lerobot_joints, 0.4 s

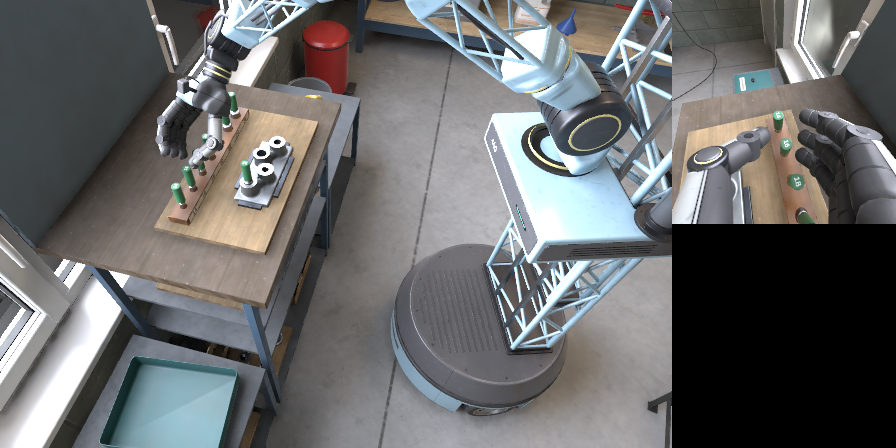R joints 1 50 -30 91 -96 -68 143, 872 -88 1008, 44 61 -66, 81 -58 0, 36, tips 0 -31 176, 30 28 178, 0 29 178, -30 28 178. Torso joints 537. Base. Camera 591 679 1771, -5 -59 -81, -100 6 2
{"j1.pos": 0.5, "j2.pos": 49.7, "j3.pos": -29.8, "j4.pos": 90.7, "j5.pos": -95.6, "j6.pos": -68.0, "j7.pos": 142.6, "grip.pos": 24, "thumb_x.pos": 0.0, "thumb_y.pos": -30.6, "thumb_z.pos": 175.7, "index_x.pos": 30.3, "index_y.pos": 28.3, "index_z.pos": 178.2, "middle_x.pos": 0.0, "middle_y.pos": 28.8, "middle_z.pos": 177.7, "ring_x.pos": -30.3, "ring_y.pos": 28.1, "ring_z.pos": 178.1, "t1.pos": 536.6, "forward.pos": 0.0, "left.pos": 0.0, "turn_left.pos": 0.0}

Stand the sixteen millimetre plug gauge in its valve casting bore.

{"j1.pos": 1.4, "j2.pos": 53.0, "j3.pos": -28.5, "j4.pos": 90.3, "j5.pos": -93.4, "j6.pos": -67.0, "j7.pos": 139.6, "grip.pos": 24, "thumb_x.pos": 0.0, "thumb_y.pos": -30.4, "thumb_z.pos": 175.7, "index_x.pos": 30.3, "index_y.pos": 27.8, "index_z.pos": 178.1, "middle_x.pos": 0.0, "middle_y.pos": 29.0, "middle_z.pos": 177.6, "ring_x.pos": -30.3, "ring_y.pos": 28.1, "ring_z.pos": 178.0, "t1.pos": 536.6, "forward.pos": 0.0, "left.pos": 0.0, "turn_left.pos": 0.0}
